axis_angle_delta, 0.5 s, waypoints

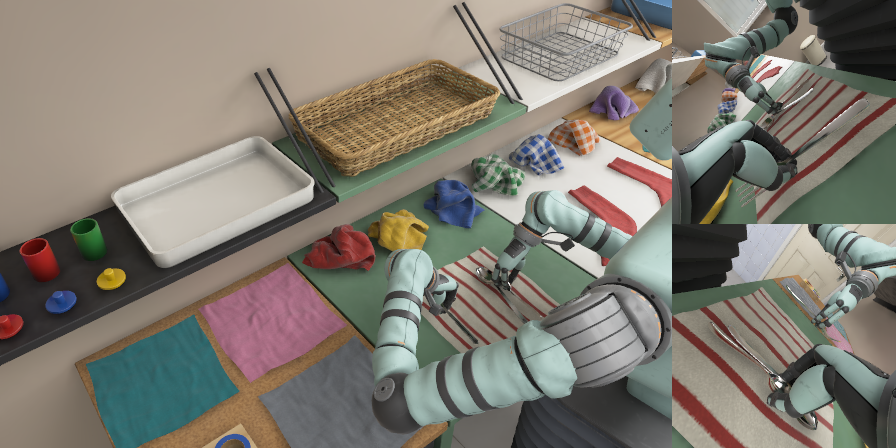R 375 -124 21, 1 1 -100, 22 98 1, 2, tips 13 28 104, 17 42 105, 4 43 104. L 412 66 58, 0 -1 -100, 8 100 -1, 0, tips 13 -35 102, 17 -42 104, 4 -44 104. Base. Camera -76 790 1028, 57 -51 -65, -69 -73 -4

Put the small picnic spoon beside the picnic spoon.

right position: 0.0 0.0 0.0; gripper: 1.4; thumb: 0.1 -0.7 0.0; index: 0.0 0.9 0.0; middle: -0.1 0.9 0.0
left position: 0.0 0.0 0.0; thumb: 0.1 -0.4 -0.1; index: -0.1 0.5 -0.2; middle: 0.0 0.1 0.0
